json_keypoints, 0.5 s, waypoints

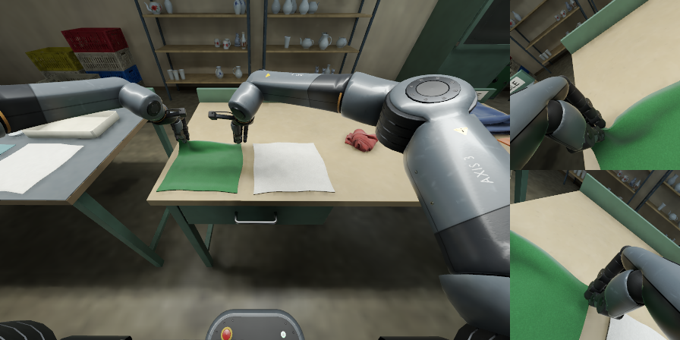R 675 69 857, 1 9 -100, 100 8 2, 0, tips 14 44 122, 24 48 124, 6 50 124, -13 48 121. L 685 272 860, 4 -7 -100, -100 -9 -4, 0, tips 15 -36 123, 24 -50 125, 6 -51 125, -13 -48 121. Base. Head 0 45. Camera 132 0 1238, 71 0 -71, 0 -100 0
{"right": {"points": [673.1, 58.2, 976.7, 664.7, 68.1, 857.0, 684.6, 69.7, 857.4], "thumb": [14.3, 44.4, 121.6], "index": [23.5, 47.7, 124.0], "middle": [5.6, 50.0, 124.0], "ring": [-12.6, 47.6, 120.9]}, "left": {"points": [679.7, 281.2, 979.2, 674.8, 271.4, 859.2, 694.8, 273.1, 860.0], "thumb": [14.7, -36.3, 123.4], "index": [23.7, -50.1, 124.8], "middle": [5.6, -51.1, 124.6], "ring": [-12.6, -48.0, 121.4]}, "base": [0.0, 0.0, 0.000], "head": [0.002, 0.787]}

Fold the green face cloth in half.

{"right": {"points": [658.7, 58.9, 984.9, 651.7, 68.8, 865.1, 671.6, 70.4, 865.7], "thumb": [20.3, 67.1, 110.0], "index": [22.6, 35.3, 116.9], "middle": [5.6, 43.1, 120.5], "ring": [-12.6, 51.6, 120.9]}, "left": {"points": [665.8, 281.4, 987.5, 661.6, 271.7, 867.5, 681.5, 273.3, 868.4], "thumb": [21.5, -72.3, 105.6], "index": [21.8, -27.7, 113.0], "middle": [5.6, -39.9, 118.5], "ring": [-12.7, -48.2, 121.3]}, "base": [0.2, 0.0, -0.001]}
